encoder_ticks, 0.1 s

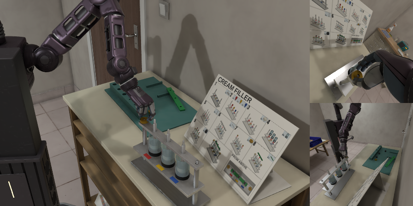R joints -15 138 -123 129 -51 -30 -105, -115 -517 207, -1 -1 -100, -61 -79 1, 22, tips 13 21 104, 20 53 105, 6 58 106, -9 36 47, -18 35 43. Torso joints 706. Base. Camera -1102 -492 862, 85 -5 -52, -7 -100 -1
1878,3617,648,3521,1469,1711,857,22,13,21,104,20,53,105,6,58,106,-9,36,47,-18,35,43,706,0,0,2048

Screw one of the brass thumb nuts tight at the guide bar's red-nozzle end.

1798,3615,656,3543,1333,1490,761,30,12,17,104,20,59,105,6,63,106,-9,35,49,-18,34,45,706,0,0,2048
